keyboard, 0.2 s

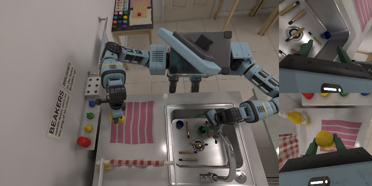R -222 795 262, -27 94 -21, -27 13 95, 50. L 280 1015 277, -60 80 5, -47 -40 79, 80. Base. Camera 1975, -10 89 45, 99 11 0

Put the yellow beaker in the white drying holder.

R> a34 r3 s2 q1 j7 x3 L> d11 f26 s2 k4 e3 l5
